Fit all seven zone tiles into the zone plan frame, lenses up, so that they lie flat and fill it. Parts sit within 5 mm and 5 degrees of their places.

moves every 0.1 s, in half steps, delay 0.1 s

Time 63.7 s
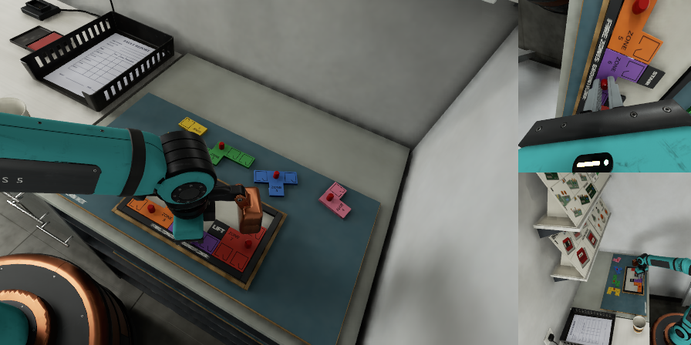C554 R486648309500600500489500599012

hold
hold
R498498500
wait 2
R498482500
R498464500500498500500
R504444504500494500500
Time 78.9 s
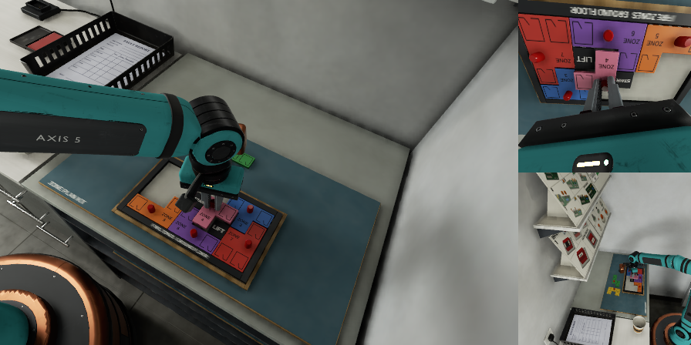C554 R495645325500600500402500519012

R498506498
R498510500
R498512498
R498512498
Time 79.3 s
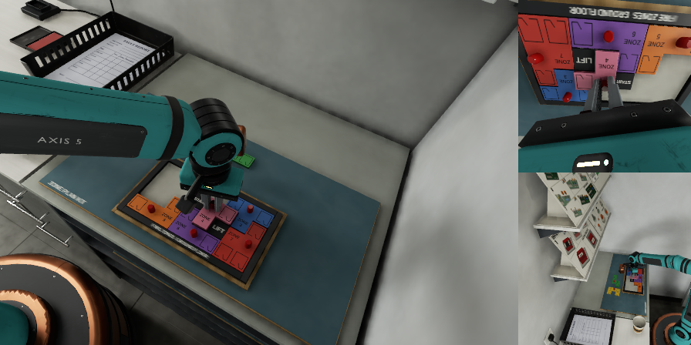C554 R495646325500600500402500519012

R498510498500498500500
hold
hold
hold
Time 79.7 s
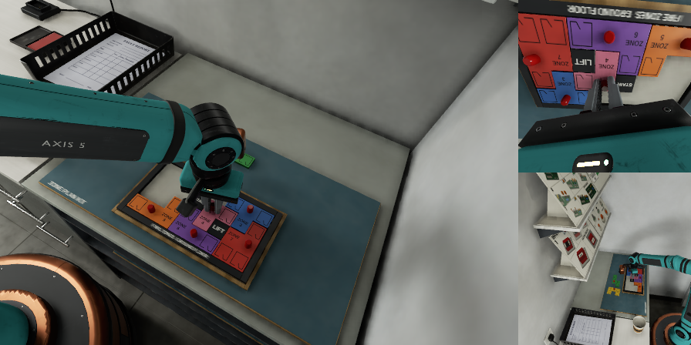C554 R495648325500600500402500518012

R498500498500500500515
R498500498500500500512
hold
hold
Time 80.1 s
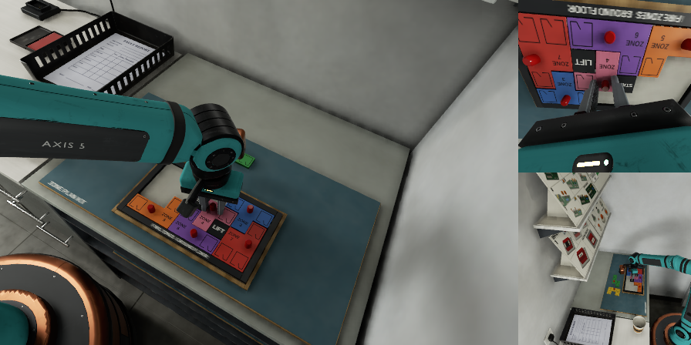C554 R495648325500600500402500518024

R498498500
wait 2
R498480500
R498462500
R497442507
R497436517
R499450539
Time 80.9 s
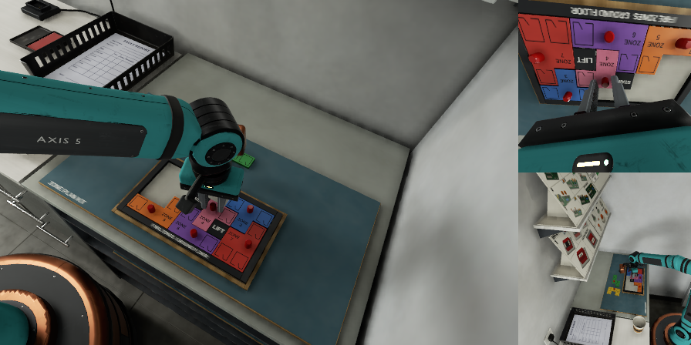C554 R495645325500600500402500518024

R500468565500502500503
R502486597
R502494624
R502498640
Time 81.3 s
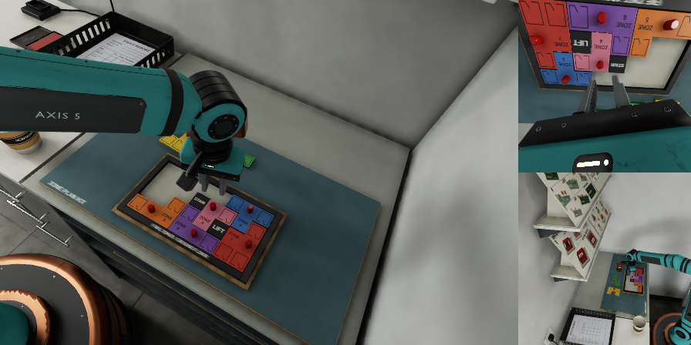C554 R495638331500600500402500518027

R501498646500502500503
R500502640
R500508628
R500514602
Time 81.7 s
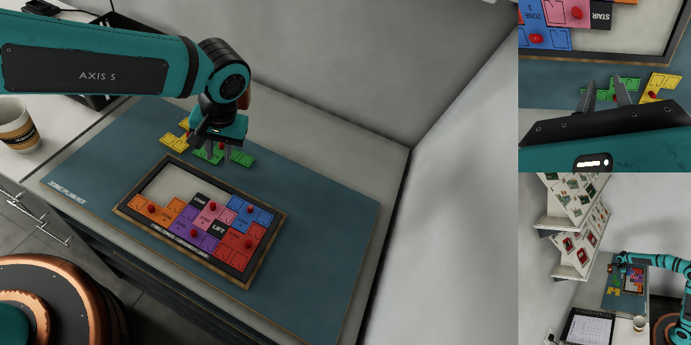C554 R496638355500600499402500519030

R499520576
R499520545
R498516523
R498510509
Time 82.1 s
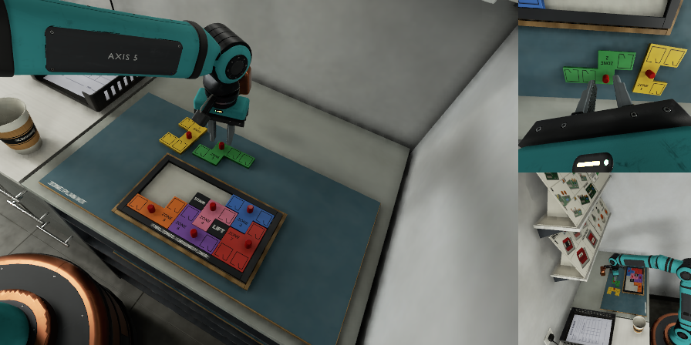C554 R496641369500600499402500520030

R498504502
hold
hold
hold
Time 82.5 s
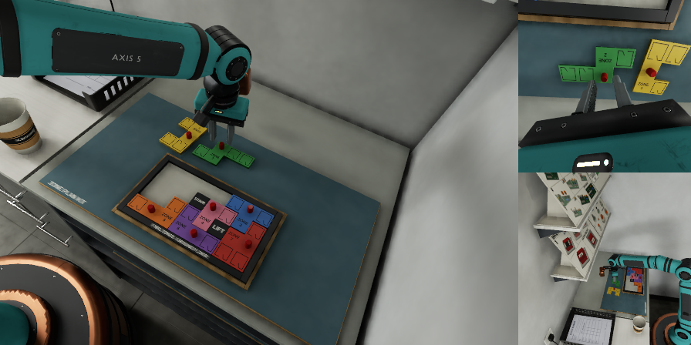C554 R496643370500600500402500520030

hold
hold
R500498498
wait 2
R500510498
R500522498
R500532498
R500534498500500500487
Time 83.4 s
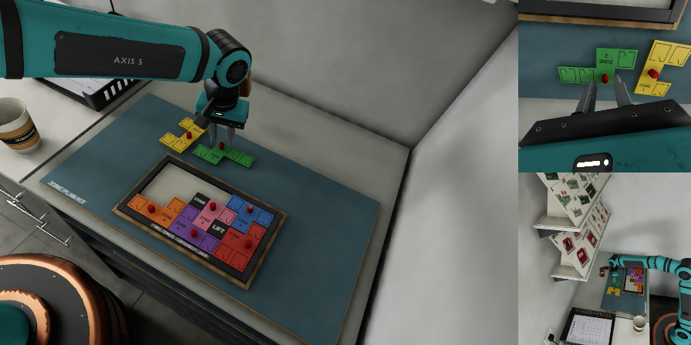C554 R496645370500600500402500520030

R498526498
R498516498
hold
hold
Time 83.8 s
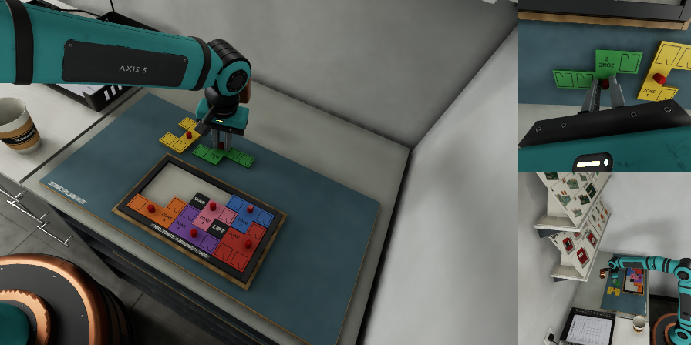C554 R496649370500600500402500520017

hold
R500498500500500498483
hold
hold
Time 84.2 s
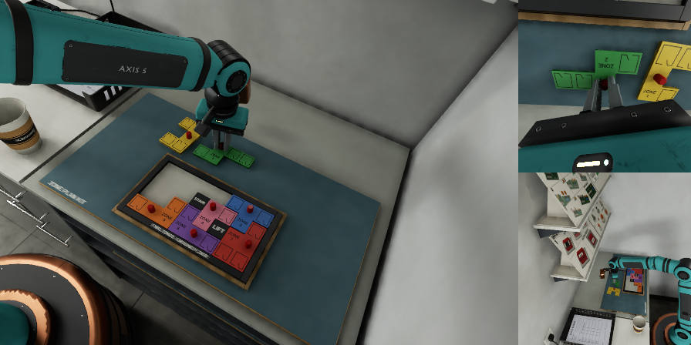C554 R496649370500600500402500520013

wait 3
R498484498
R498468498
R494446491
R490432482
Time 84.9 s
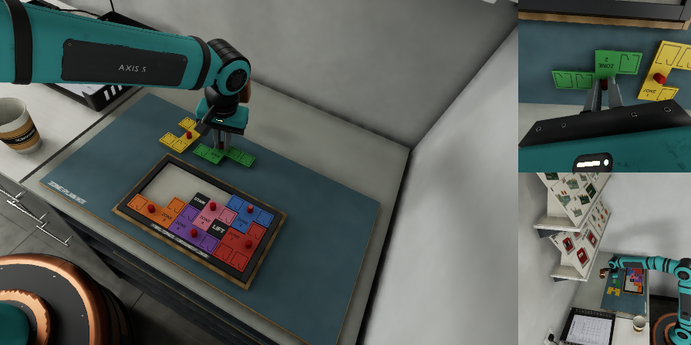C554 R496648370500600500402500520013

R480434463
R470446443
R459466416
R451484398
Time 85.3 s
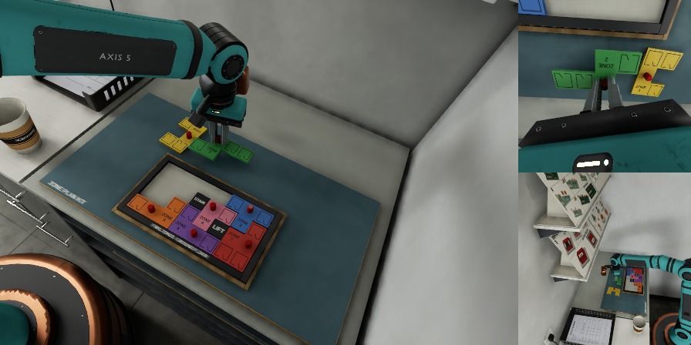C554 R494639365501600500402501520013

R447496390
R449504396
R458514415
R469524437
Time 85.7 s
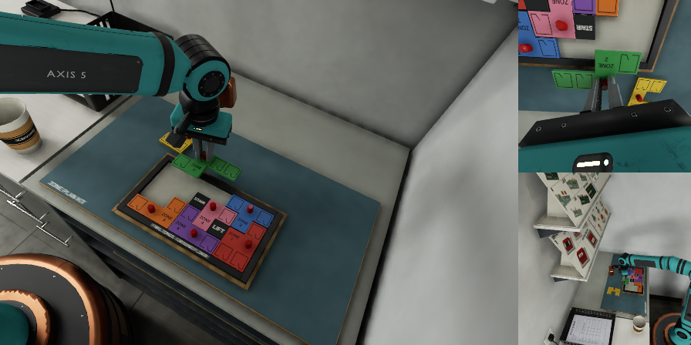C554 R487637350501600500402501520013

R480530463
R490532482
R495528493
R498522498
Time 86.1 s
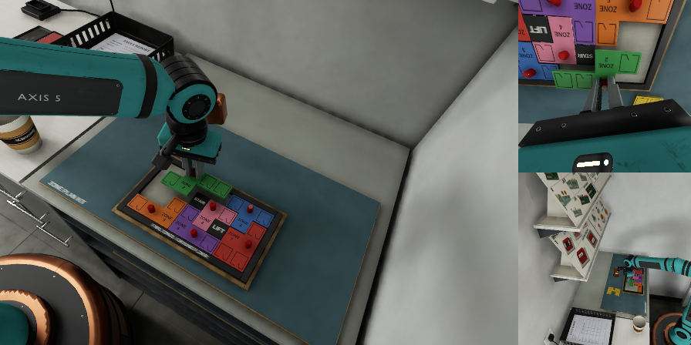C554 R483641342500600500402500520013

R498512498
hold
R498500498
hold
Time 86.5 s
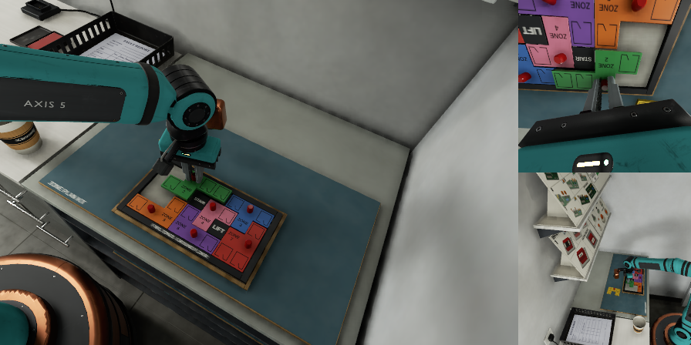C554 R483645341500600500402500520013

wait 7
R500502500
R500506498
R500510498
R500510498
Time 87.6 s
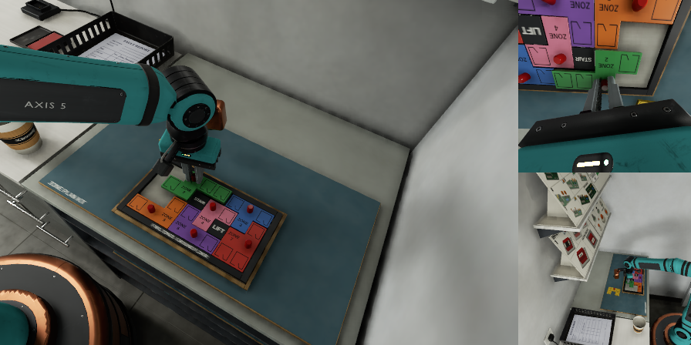C554 R483645341500600500402500520013

R500512498
R500510498
R500506498
hold
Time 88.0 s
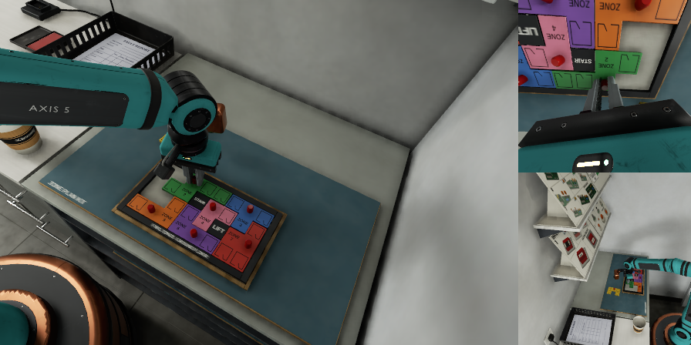C554 R483648341500600500402500520013

hold
R500498500500500500515
R500498500500500500512
hold
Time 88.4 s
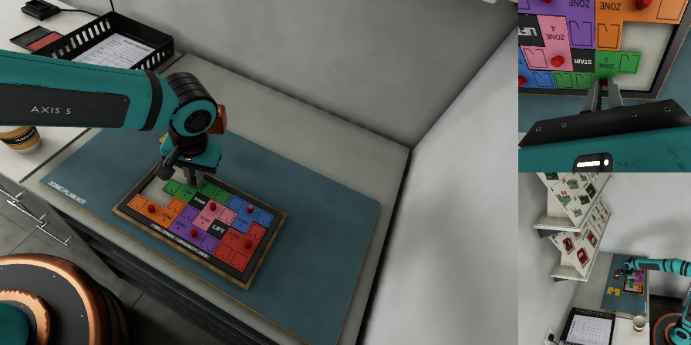C554 R483648341500600500402500520019

hold
R498498498
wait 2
R498482498
R498464500
R497446507
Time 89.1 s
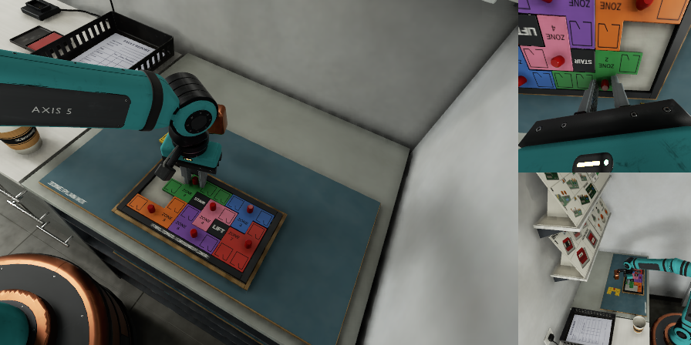C554 R483648341500600500402500520025

R493438518
R488452541
R481468569500500500503
R472486604
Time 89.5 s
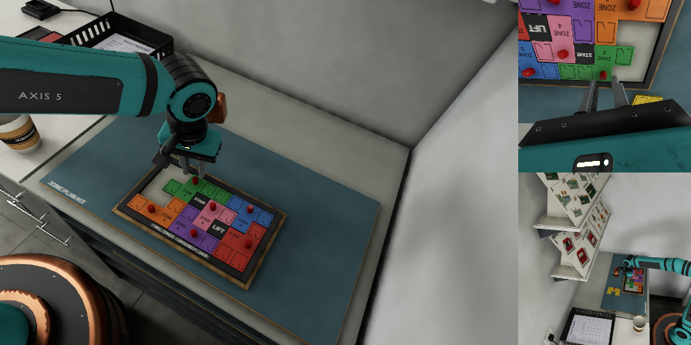C554 R483640343500600500402500520025

R467496629
R464502638
R466508633502500500503
R471514608
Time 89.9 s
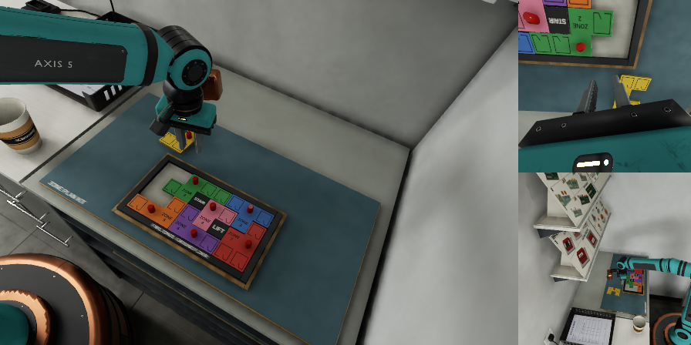C554 R478638361500600499402500520028

R477520580
R485520548
R493518524
hold
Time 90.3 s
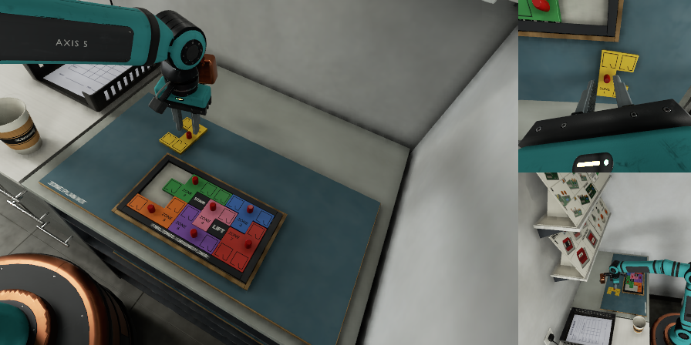C554 R474641376500600500402500520031

R498504500
hold
hold
hold
